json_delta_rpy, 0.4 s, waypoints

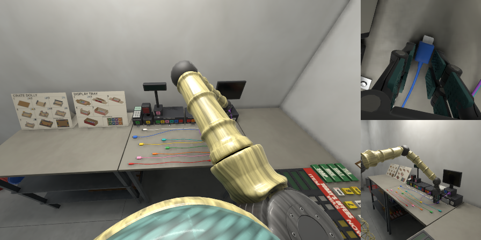R 624 -668 20, -1 -5 -100, -96 27 0, 28. Base. Head -27 42. Camera 125 -39 762, 66 -34 -67, -46 -89 0

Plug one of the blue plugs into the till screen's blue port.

{"arm": {"position": {"x": 0.0, "y": -0.4, "z": -0.6}, "rotation": {"roll": -0.1, "pitch": 0.1, "yaw": 0.0}, "grip": 0.00}}
